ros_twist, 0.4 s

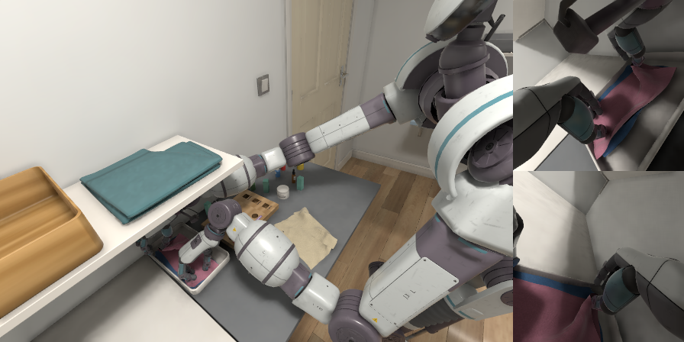R 934 173 46, 24 10 -97, 68 69 24, 26, tips 21 36 153, 30 83 155, 6 81 154. L 741 212 29, 4 5 -100, -71 -70 -6, 24, tips 21 -36 153, 29 -80 155, 6 -81 154. Base. Camera 352 606 755, 28 -78 -57, -96 -27 -9

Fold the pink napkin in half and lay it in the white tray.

right_twist: {linear: {x: 0.002, y: 0.010, z: 0.012}, angular: {x: 0.08, y: -0.06, z: 0.00}}
right_gripper: {position: 0.026}
right_thumb: {thumb_x: 0.000, thumb_y: 0.000, thumb_z: 0.000}
right_index: {index_x: 0.000, index_y: -0.005, index_z: 0.000}
right_middle: {middle_x: 0.000, middle_y: 0.003, middle_z: 0.000}
left_twist: {linear: {x: 0.000, y: 0.000, z: 0.000}, angular: {x: 0.00, y: 0.00, z: 0.00}}
left_gripper: {position: 0.025}
left_thumb: {thumb_x: 0.000, thumb_y: 0.000, thumb_z: 0.000}
left_index: {index_x: 0.000, index_y: 0.000, index_z: 0.000}
left_middle: {middle_x: 0.000, middle_y: 0.000, middle_z: 0.000}
cmd_vel: {linear: {x: 0.000, y: 0.000}, angular: {z: 0.000}}
